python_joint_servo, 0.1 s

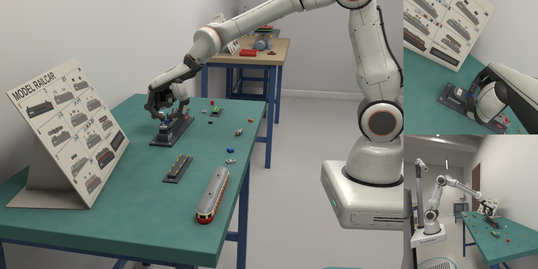R joints 13 12 105 -5 30 -12, 678 -118 57, 1 0 -100, 98 -19 1, 0, tips 24 50 154, 27 81 157, 9 63 91, -14 60 81, -31 59 74. Torso joints 397. Base. Camera 485 1193 485, 6 -94 -34, -100 -6 0
arm.servo_j([0.231, 0.201, 1.834, -0.079, 0.528, -0.216])
arm.gripper.move(0.000)
arm.move_thumb(0.024, 0.050, 0.154)
arm.move_index(0.027, 0.081, 0.157)
arm.move_middle(0.009, 0.063, 0.091)
arm.move_ring(-0.014, 0.060, 0.081)
arm.move_little(-0.031, 0.059, 0.074)
torso.move(0.397)
base.move(0.000, 0.000, 0.000)

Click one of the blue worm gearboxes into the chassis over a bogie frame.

arm.servo_j([0.232, 0.204, 1.846, -0.074, 0.514, -0.214])
arm.move_thumb(0.028, 0.073, 0.142)
arm.move_index(0.030, 0.060, 0.144)
arm.move_middle(0.009, 0.064, 0.090)
arm.move_ring(-0.014, 0.061, 0.080)
arm.move_little(-0.031, 0.060, 0.072)
